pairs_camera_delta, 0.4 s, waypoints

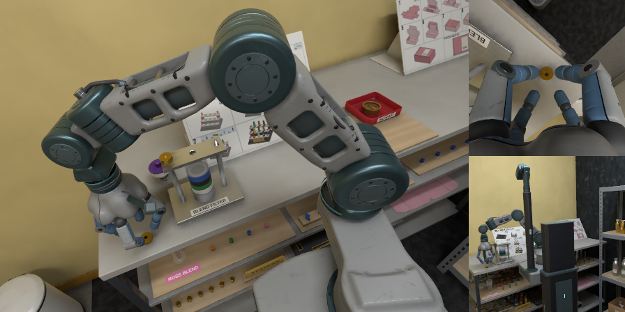R -214 160 577, 11 71 69, -96 26 -12, 44, tips 0 -31 158, 31 0 157, 0 31 158, -31 0 158. Base. Camera 553, -11 -71 -69

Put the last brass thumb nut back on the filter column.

position x=+3 y=+19 z=+20 rotation rx=+0.0 ry=+0.1 rz=+0.1 grip=+1 thumb thumb_x=+0 thumb_y=+1 thumb_z=+0 index index_x=+0 index_y=+0 index_z=+1 middle middle_x=+0 middle_y=+0 middle_z=+0 ring ring_x=+1 ring_y=+0 ring_z=+0 | base forward=+0 left=+0 turn_left=+0.0
